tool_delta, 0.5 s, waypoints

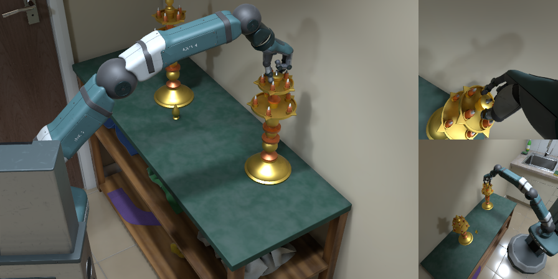R 191 888 1334, 0 100 0, 91 0 41, 14, tips 4 26 124, 26 66 126, 6 44 71. Base. Camera 1253, 0 65 76, 100 0 0

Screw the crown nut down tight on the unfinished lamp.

R498500500500500501494t491505500i509497500m500500499 B500500500
